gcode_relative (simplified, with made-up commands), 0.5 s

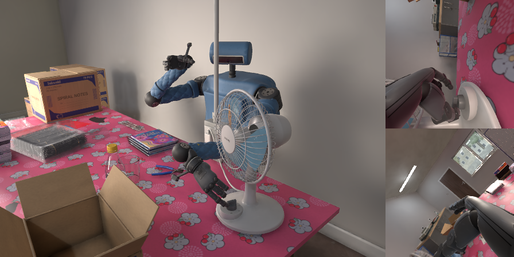R 422 -2 475, 29 96 2, 95 -29 9, 96, tips 17 -13 122, 29 106 124, 6 107 125, -18 107 121. L 624 499 82, -56 49 -67, -51 -84 -19, 28, tips 17 -16 123, 26 -77 125, 6 -44 75, -13 -40 67. Camera 1245 1124 656, -58 -74 -34, -78 62 -3

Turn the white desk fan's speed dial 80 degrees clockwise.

T1 G91 G1 X-0.1 Y0.0 Z0.0
T2 G91 G1 X-13.4 Y13.6 Z-15.2 A-1.1 B1.6 C4.1 S28.2
